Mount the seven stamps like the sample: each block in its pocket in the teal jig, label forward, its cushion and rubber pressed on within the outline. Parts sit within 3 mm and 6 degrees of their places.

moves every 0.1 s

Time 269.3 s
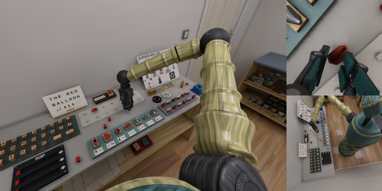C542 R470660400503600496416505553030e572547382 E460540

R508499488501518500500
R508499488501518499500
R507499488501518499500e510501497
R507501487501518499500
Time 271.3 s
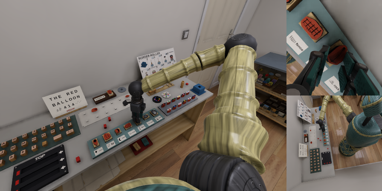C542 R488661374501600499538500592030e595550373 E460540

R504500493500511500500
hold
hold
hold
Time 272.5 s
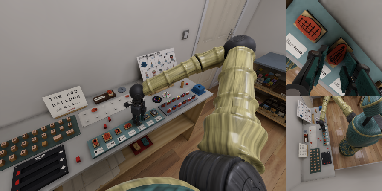C542 R488665373500600500546500589034e595551374 E460540

R495495502
R490492504
R492494503
hold
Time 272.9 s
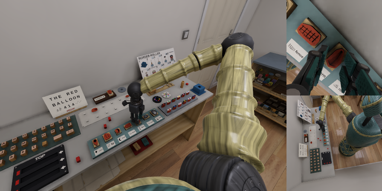C542 R486663374501600500546500589035e593549375 E460540

hold
R500500500501500500476
hold
hold
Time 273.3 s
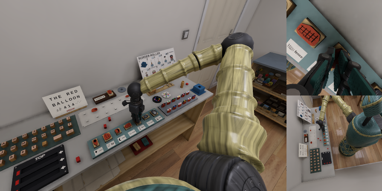C542 R486663374501600500546499589010e592549375 E460540

R500499499
hold
R500502500
R500505500
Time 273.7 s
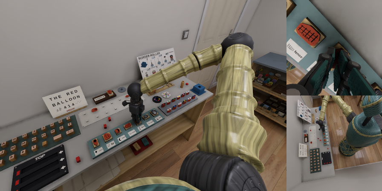C542 R486663374501600500546499589011e592549375 E460540

R500505499
R499504499
R499504500
R499505500
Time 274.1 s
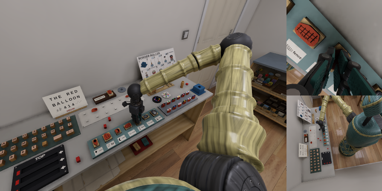C542 R486664374501600500546499589010e591550375 E460540

hold
hold
R500499500
R497493501499499500500
R483490505500495500500
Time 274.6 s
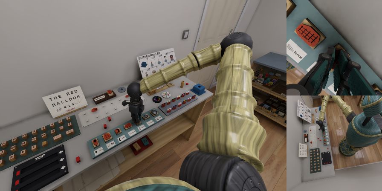C542 R485662375501600500545500589011e591549375 E460540

R468492510500490500540
R456496514500487500540
R450497517500485500540e447489515
R449497518500484500525e447493514
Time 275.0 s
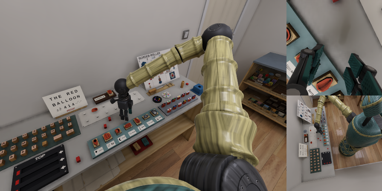C542 R466660382501600500526500597054e572542381 E460540

R449498518500484501500
R449499518500484501500
R449500518501484500500
R449499518501484501500
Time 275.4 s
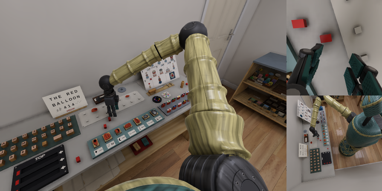C542 R443661390502600500501500600054e549541385 E460540

R449500518500484501500
R449501518500484501500
R449502518501484501500
R450503518501484501500
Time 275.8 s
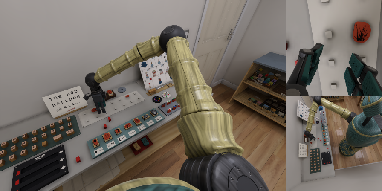C542 R421661398501600500477501597054e528545387 E460540

R452504518501485500500
R461505515501488500500
R472504511500491501500
R486502506
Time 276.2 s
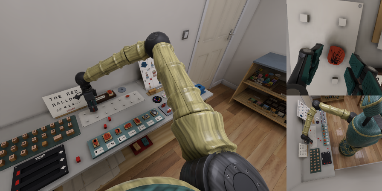C542 R406663403501600499461501592054e512551387 E460540

R497500502501499501500
hold
hold
hold
hold
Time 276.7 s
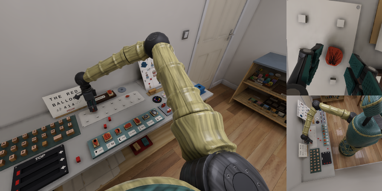C542 R405663403501600500461500592054e511551387 E460540

R501500501
hold
hold
hold
R500509500500500500492
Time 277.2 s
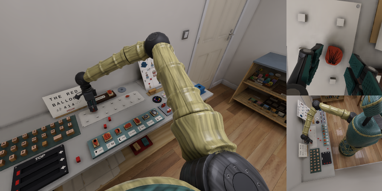C542 R406663404501600500461500592054e512552387 E460540

R500517500
R500516500
R499508500
R500503499
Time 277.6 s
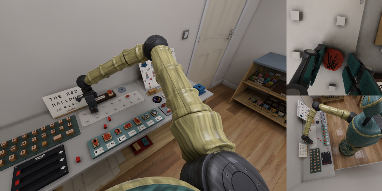C542 R405669404501600500461500592046e510555387 E460540

hold
hold
R500500499500500500483
hold
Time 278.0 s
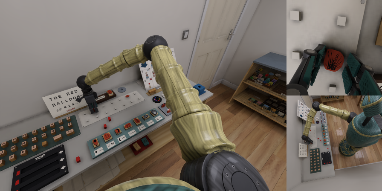C542 R406670404501600500461500592041e510555388 E460540

hold
hold
R500499500
R500493500
R502487500500501500500
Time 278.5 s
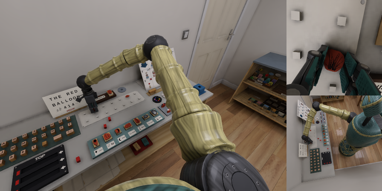C542 R406669404500600500461500592035e511554387 E460540

R515486498500506500500
R530488497500511499500
R542491496500514500500
R547493496500517500500
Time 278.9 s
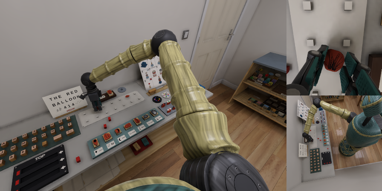C542 R417663403500600501475500597035e522549388 E460540

R549495496499518499500
R549496496499518499500
R549497496500518499500
R549498496500517500500
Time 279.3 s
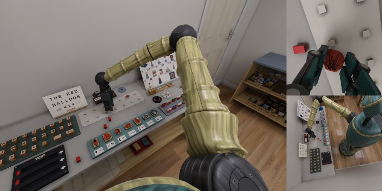C542 R439662401501600500502500600035e542544387 E460540

R549498495500518500500
R549498495499518499500
R548499496499517499500
R548500496500517499500
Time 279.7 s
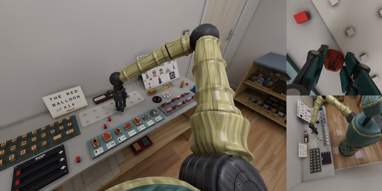C542 R460661399500600500528500596035e563543384 E460540

R549500496500518499500e550508488
R549500496500518499500
R549500496500518499500
R549500495500518499500
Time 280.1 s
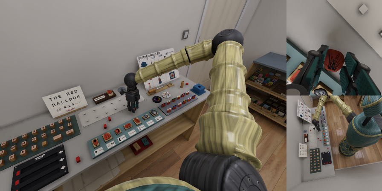C542 R482661397500600500553500585035e586548377 E460540

R549500496500518499500
R549500497500517499500
R547500496500516499500
R544499496500516499500
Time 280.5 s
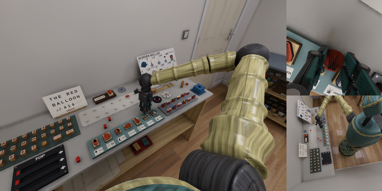C542 R502661395500600500573500568035e611560366 E460540

R538499497500514499500
R529499498500511499500
R517500499500506498500
R507500500
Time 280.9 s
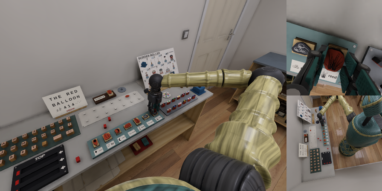C542 R515661393500600500583500555035e625578355 E460540

hold
hold
hold
hold
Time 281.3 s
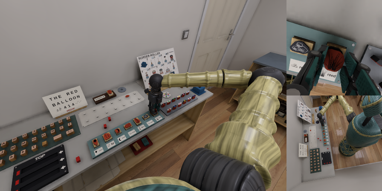C542 R516661394501600500583499555035e626578355 E460540

R500505500500501501500
R499509500500501501508
R499508499
R499505499
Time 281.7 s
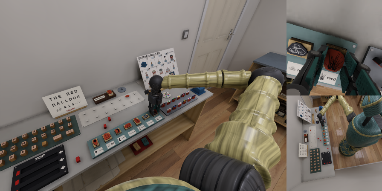C542 R516664394500600500584500555036e626578355 E460540

hold
R500500499500500500510
R500500499500500500504
R500499500
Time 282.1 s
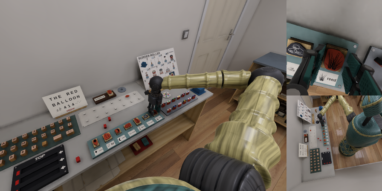C542 R516665393500600500584500555040e626578355 E460540

R499495500
R499491500
R500493499
R500497499
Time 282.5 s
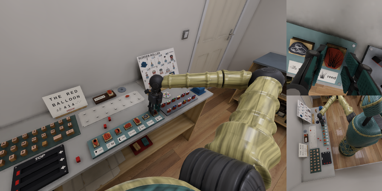C542 R516662394500600500584500555040e626578355 E460540

hold
R499499500500500500476
hold
hold
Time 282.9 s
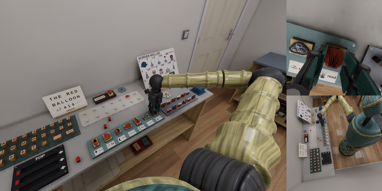C542 R516662394500600500584500555028e626578355 E460540

hold
hold
R500502500
R500505500
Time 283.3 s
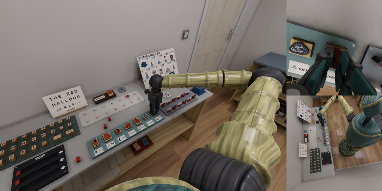C542 R516663394500600500584500555016e626578355 E460540

R499505499
R499504499
R500504499
R500505499
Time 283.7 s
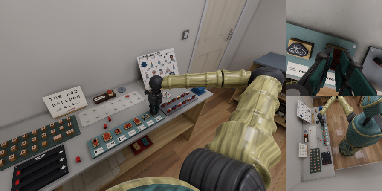C542 R515664394500600500584500555016e625577356 E460540

hold
hold
R500499499
R499493500500499500500
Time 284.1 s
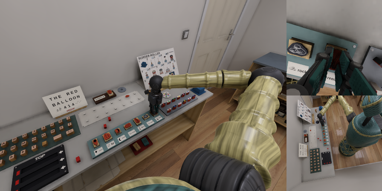C542 R515663394500600500584500555016e626578355 E460540

R493491507500494500500
R485493513500488500526
R479495518500484500500
R477497520500481500500e466466522
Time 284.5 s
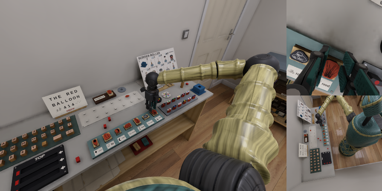C542 R509661400500600499572500570040e618566361 E460540

R476497521500481500500
R477498521500481500500
R477498522501481501500
R477499522501481501500
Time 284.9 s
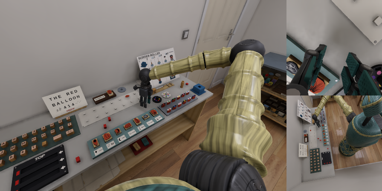C542 R499661410500600500548500587042e603554370 E460540

R477498522500481500500
R477498521500481500500
R477499521501481500500
R478500522501481501500
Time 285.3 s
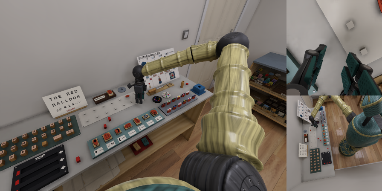C542 R489660420501600500521500598042e589549376 E460540

R478500522500481501500
R478500521500481500500
R477500521501481500500
R476500521501481500500
